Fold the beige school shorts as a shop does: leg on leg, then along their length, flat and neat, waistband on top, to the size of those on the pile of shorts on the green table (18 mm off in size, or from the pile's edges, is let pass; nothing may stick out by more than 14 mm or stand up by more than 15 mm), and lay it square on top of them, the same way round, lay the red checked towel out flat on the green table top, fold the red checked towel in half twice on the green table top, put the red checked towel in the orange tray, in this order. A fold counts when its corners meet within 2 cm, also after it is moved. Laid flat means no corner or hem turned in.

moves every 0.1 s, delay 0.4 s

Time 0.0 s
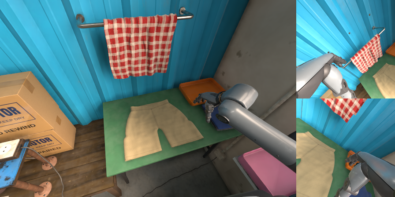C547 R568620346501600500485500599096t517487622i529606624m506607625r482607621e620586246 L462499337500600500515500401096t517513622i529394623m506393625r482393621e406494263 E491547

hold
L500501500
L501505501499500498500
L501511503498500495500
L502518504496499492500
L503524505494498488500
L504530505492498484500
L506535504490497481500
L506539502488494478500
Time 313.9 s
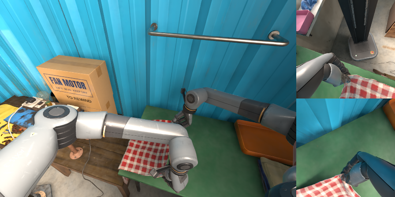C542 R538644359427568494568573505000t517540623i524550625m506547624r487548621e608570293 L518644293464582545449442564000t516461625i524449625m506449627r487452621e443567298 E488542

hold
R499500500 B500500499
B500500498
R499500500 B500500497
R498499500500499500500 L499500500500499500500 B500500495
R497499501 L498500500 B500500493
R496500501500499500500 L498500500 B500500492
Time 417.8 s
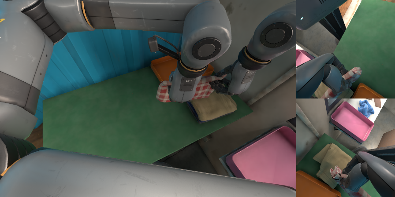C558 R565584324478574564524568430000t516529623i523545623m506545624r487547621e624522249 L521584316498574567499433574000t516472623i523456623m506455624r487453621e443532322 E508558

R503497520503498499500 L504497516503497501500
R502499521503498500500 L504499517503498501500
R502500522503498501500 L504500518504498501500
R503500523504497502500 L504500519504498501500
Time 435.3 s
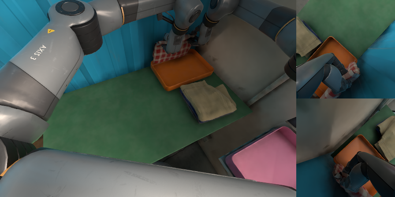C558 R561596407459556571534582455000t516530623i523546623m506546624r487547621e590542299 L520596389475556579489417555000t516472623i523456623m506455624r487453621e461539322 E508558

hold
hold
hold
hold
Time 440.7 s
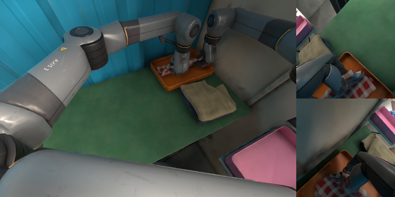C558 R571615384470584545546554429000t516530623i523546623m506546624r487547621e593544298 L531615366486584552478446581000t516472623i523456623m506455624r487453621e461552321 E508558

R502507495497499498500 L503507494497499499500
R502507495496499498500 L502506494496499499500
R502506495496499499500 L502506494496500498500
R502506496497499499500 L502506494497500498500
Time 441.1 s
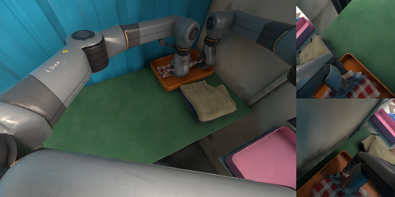C558 R572618382471587541547550428000t516530623i523546623m506546624r487547621e592545298 L532619363488587548476450583000t516472623i523456623m506455624r487453621e461554321 E508558

R502505497498500499500 L502505495498499498500
R501503497498500499500 L502504496498499499500
R500501498
hold
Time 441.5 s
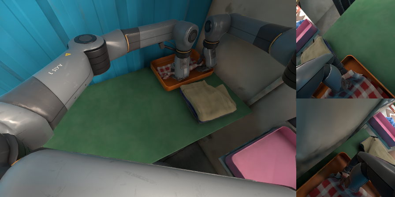C558 R573621379473589536550545426000t516530623i523546623m506546624r487547621e591546299 L533622361489589544474455585000t516472623i523456623m506455624r487453621e462557321 E508558

hold
hold
Rt502511497i500495498m500499499r500502500 L500499500t502487497i500503499m500500499r500498500
R500499500t501504499i501507501m500509501r499511501 Lt501494499i501491502m500490501r499489501
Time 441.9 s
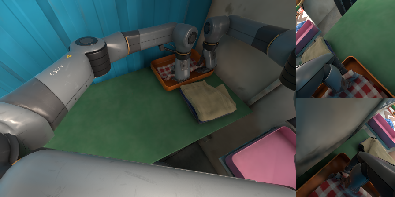C558 R574623379474590534550543425000t516530623i523546623m506546624r487547621e590547299 L534623359490590542472457586000t516472623i523456623m506455624r487453621e462558320 E508558

R500498500499500499500t501496500i501516502m500521502r498519500 L500498500t500502500i502482503m500483501r498481500
Rt501493501i502522501m500517501r498519500 L500498500499500500500t500506501i502479502m500482501
Rt500492501i502518500 Li502481500m500487501r499492499
R500499500i501510500m500510499r499506500 L500499499i501489499m500489500r499493500
Ri500503500 L500499499m500490500
R500498500 L500499500500500499500m500491499
Rm500501500 L500498500
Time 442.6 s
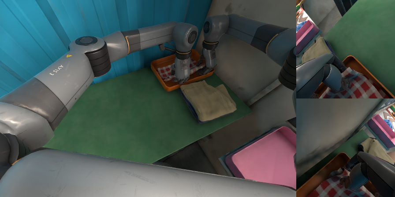C558 R574622379474591533551542425017t517528623i525561625m506563625r486564621e589547299 L534622359490591541472458586016t517472623i525441626m506440624r486437621e462558320 E508558

R500498500m500499500
R500498500499500500500m500498500 L500498500
L500498500499500500500m500500501
R501498498 L500498498m500502501
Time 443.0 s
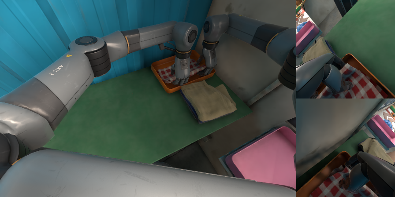C558 R574622379474591533551542425031t517523623i526570625m506572624r485570621e589547299 L534622359491591541472458587031t516477624i526430625m506428624r485430621e462558320 E508558

R502496496 L501497497m500504501
R502495495 L502495496m500504500
R501494496 L502494495
R501493496 L501493496501500500500
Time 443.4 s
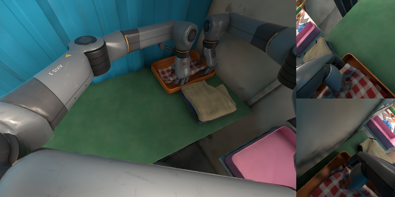C558 R574621379474591532551541424031t517523623i526570625m506570624r485570621e589547300 L534621359491591540472459587033t516477624i526430625m506425624r485430621e462558320 E508558

R501493497 L501493497
R501493498501500500500 L501493497
R501492498 L501493497501500501500
R501493498 L501493499
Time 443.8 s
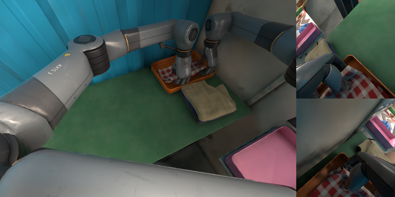C558 R574619377474591532551541424031t517523623i526570625m506570624r485570621e591545298 L534619358491591540472459587031t516477624i526430625m506429625r485430621e461557321 E508558

R500495499501499501500 L500494500
R500497500
R500499500500500500500 L500499499
hold
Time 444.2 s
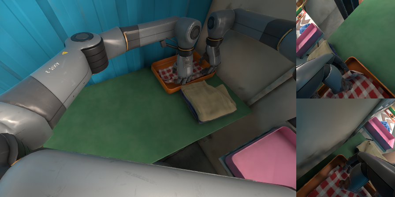C558 R575616376475591533551542425031t517523623i526570625m506570624r485570621e594543297 L535616356490591541472458586031t516477624i526430625m506430625r485430621e461555321 E508558

hold
hold
R500499501501502500500 L498497500t500502500i500498500m500498500r500498500
R499498502502503500500 L497495499500499500500t500507500i501492500m500493500r499493500
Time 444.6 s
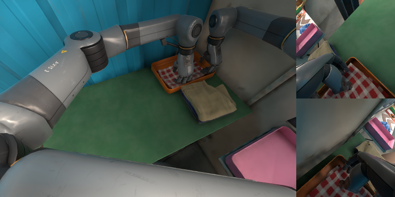C558 R575615376474590534551543425031t517523623i526570625m506570624r485570621e595542296 L535615356490590541472458586030t516477624i526430625m506430625r485430621e461555321 E508558

R499498502502504501500 L497493499500498500500t500513500i501487500m500487500r499488500
R499498502502504501500 L497493498500498501500t500516500i502484500m500484500r499487500
R499498502503504500500 L496493498500498501500t500518500i502483500m500483500r499484500
R499497503503505500500 L496493497500497500500t500518499i502483500m500483500r498482500
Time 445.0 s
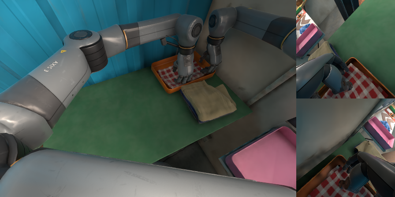C558 R575614376474590535550543425031t517523623i526570625m506570624r485570621e595542296 L534614356490590541472458586033t516478624i526429625m506429625r485428621e460554321 E508558

R499497503503506501500 L495493497500497500500t501518498i501487500m500483500r498482500
R498497503503506501500 L495493497499498501500t501513498i501492500m500487500r499489499
R499497503503506500500 L495493497499497501500i501493498r499492499
R499497504504506500500 L495494496500497501500
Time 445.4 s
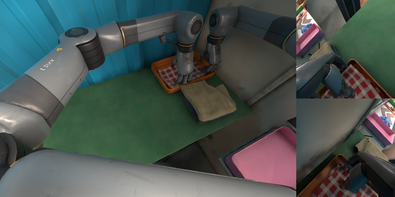C558 R574613377476588540544547423031t517523623i526570625m506570624r485570621e595542296 L533611355488590541470457585072t516497624i528409625m506409625r484411622e458553322 E508558

R499497505504506501500 L494496495500497501500
R499497505504507501500 L494497495500497500500
R499497504504507501500 L493498495499498500500
R498497504504506500500 L493499494
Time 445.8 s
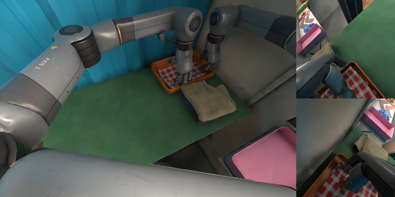C558 R574612379480586546537550422031t517523623i526570625m506570624r485570621e596541296 L531608354485591540466458584096t517512622i529397625m506394625r482395621e456552322 E508558

R499496505504507500500 L492501492500499500500
R499496505504507501500 L491501491
R499496505504507501500 L491502490
R499497505505507501500 L493502490
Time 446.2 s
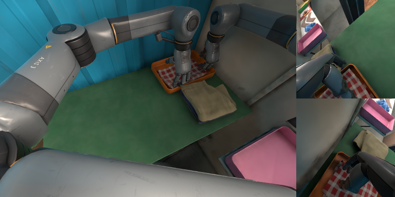C558 R574611381483583553528556422031t517523623i526570625m506570624r485570621e597541295 L528607352483591539464458583096t517513622i529396624m506393625r482393621e452551322 E508558

R499497505505507501500 L494502493
R500497505504507500500e499495500 L495503495
R500496506504507500500 L496504497
R499496506504507501500 L497506499
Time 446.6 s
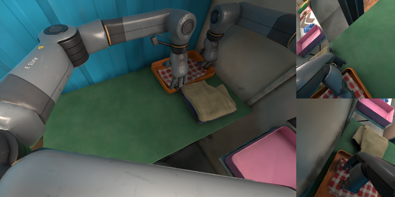C558 R574609384489579560519561423031t517523623i526570625m506570624r485570621e597540295 L524608347483591539463458583096t517513622i529396624m506393625r482393621e447552323 E508558

R501497505504507501500 L498508499
R501497505504507501500 L499510499
R501497505504507500500 L499510500
R500497505504506500500 L499511500
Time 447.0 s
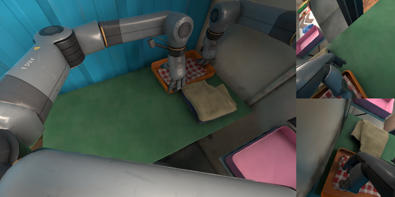C558 R574607387495575566510566426031t517523623i526570625m506570624r485570621e597538295 L522609346483591539463458583096t517513622i529396624m506393625r482393621e444552322 E508558

R500497505503506501500 L499511500
R501497505503506501500 L499509500
R501497505503505500500 L499507501
R501497505503505500500 L499506502
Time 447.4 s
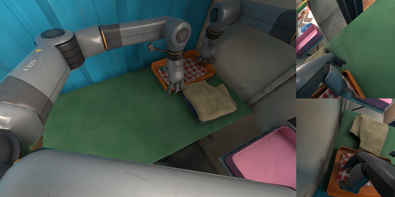C558 R574606389502571571502571429031t517523623i526570625m506570624r485570621e597538295 L521613346483591539463458583096t517513622i529396624m506393625r482393621e443554322 E508558

R501497504503505500500 L499506503
R501498504503504500500 L498506503
R501498503503504501500 L498505503
R500498503502503501500 L499504503
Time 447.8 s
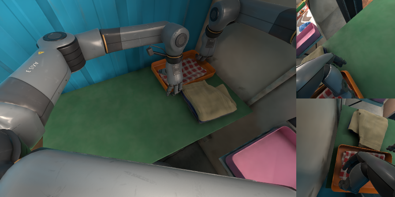C558 R575604392507568573495574432031t517523623i526570625m506570624r485570621e596538295 L521617346483591539463458583096t517513622i529396624m506393625r482393621e443556322 E508558

R500499501501502500500 L499502504
L498500506
R500500500 L497499506
L497500505
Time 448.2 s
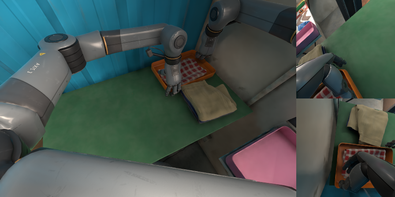C558 R575603393512565576490576436031t517523623i526570625m506570624r485570621e596538295 L520619347483591539463458583096t517513622i529396624m506393625r482393621e443557322 E508558

L498500505
L498500505
L498500505m500501500
L498500505
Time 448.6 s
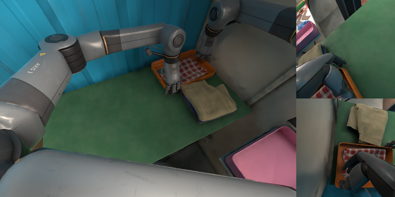C558 R575603394513564576489577437031t517523623i526570625m506570624r485570621e596537295 L520620350483591539463458583096t517513622i529396624m506393625r482393621e443557322 E508558

L498499504
hold
L499500502
hold
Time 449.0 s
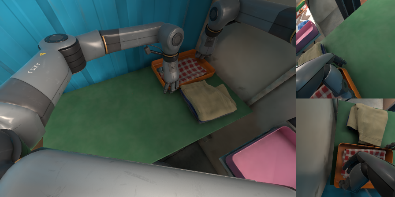C558 R575603394513564576490577437031t517523623i526570625m506570624r485570621e596537295 L519620352483591539463458583096t517513622i529396624m506392625r482393621e443557322 E508558

hold
hold
Rt504502500i500504500m500501500
Rt528516498i502522500m500513504r500505501
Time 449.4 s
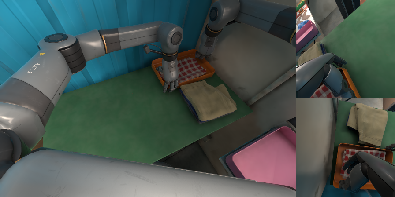C558 R575603394513564576490577437031t517523623i526570625m506570624r485570621e596537295 L518620353483591539463458583096t517513622i529396624m506393625r482393621e443557322 E508558

Rt548535486i504545493m500539503r498526501
Rt547552469i507561476m500567487r496545496
Rt520560457m500563476r495556483
Rt495548464m500540476r495546476
Rt485527480i501509492r497527481
Rt492507496i500503498m500504497
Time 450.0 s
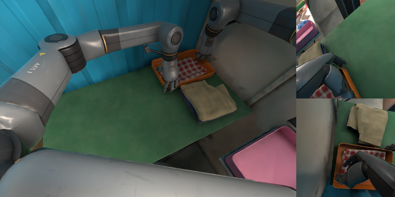C558 R575603394513564576490577437036t546537622i528593625m506586629r485579623e596537295 L518620353483591539463458583096t517513622i529396624m506393625r482393621e443557322 E508558

Rt493499504i499494506m500481514r501493506
Rt491490512i498481515m500424519r505452521
Rt483485515i498482514m500395482r508407500
Rt475484513i498480512m500418445r507410453
